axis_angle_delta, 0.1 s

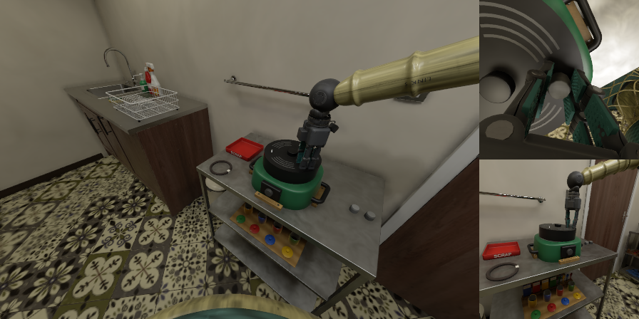R 627 -160 175, 0 0 -100, -99 -15 0, 26. Camera 136 13 530, 79 11 -60, 14 -99 0

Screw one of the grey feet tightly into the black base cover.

position: 0.1 -0.3 0.1; rotation: -0.12 -0.04 -0.99 0.7; gripper: 4.6
